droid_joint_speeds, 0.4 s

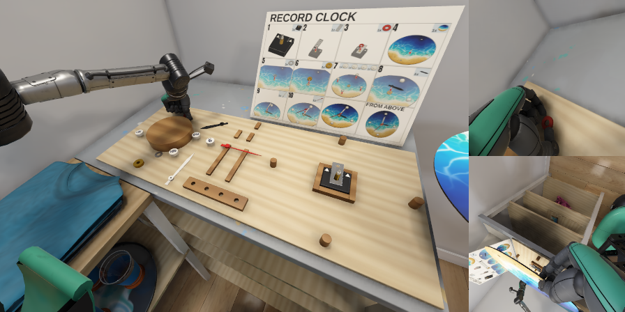R joints 129 123 -109 105 -37 79 -85, 387 -425 139, 45 86 24, 19 17 -97, 0, tips 15 39 124, 21 51 126, 4 51 124, -12 49 121, -27 59 109. L joints 122 57 -121 81 64 -70 88, 643 444 4, 1 0 -100, -57 -82 0, 11, tips 18 -29 106, 17 -66 107, 6 -43 74, -10 -40 66, -21 -39 60. Torso joints 149. Base. Head 23 32. Camera 191 35 368, 62 33 -71, 38 -92 -10

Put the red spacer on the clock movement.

[0.00, 0.00, 0.00, 0.00, 0.00, 0.00, 0.00, 1.00, 0.000, 0.000, 0.000, 0.000, 0.000, 0.000, 0.000, 0.000, 0.000, 0.000, 0.000, 0.000, 0.000, 0.000, 0.000, 0.00, 0.00, 0.00, 0.00, 0.00, 0.00, 0.00, 0.95, 0.000, -0.006, -0.001, 0.003, 0.011, 0.000, 0.000, 0.000, 0.000, 0.000, 0.000, 0.000, 0.000, 0.000, 0.000, 0.000, 0.000, 0.000, 0.000, 0.00, 0.00]
